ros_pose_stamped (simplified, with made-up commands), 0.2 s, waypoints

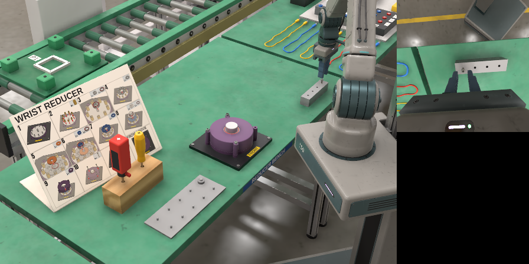R -87 -480 80, 0 1 -100, 78 63 1, 23. Base. Camera 810 1182 1152, -20 -78 -59, -97 25 0
pose: {position: {x: -0.0868, y: -0.4800, z: 0.0797}, orientation: {x: -0.431, y: -0.902, z: -0.004, w: 0.001}}
gripper: {position: 0.0226}
base: {forward: 0.0000, left: 0.0000, turn_left: 0.000}

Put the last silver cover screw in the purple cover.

pose: {position: {x: -0.0856, y: -0.4792, z: 0.0617}, orientation: {x: -0.432, y: -0.902, z: -0.001, w: 0.001}}
